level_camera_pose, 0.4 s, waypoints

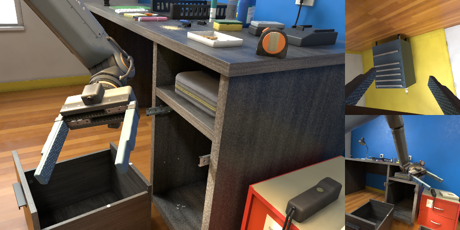R -123 265 368, 0 28 -96, 96 -26 -8, 116. Camera 927, 2 42 91, 100 -5 0
R469566342500528404596474492116

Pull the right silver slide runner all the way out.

R481573363489567427591478466095
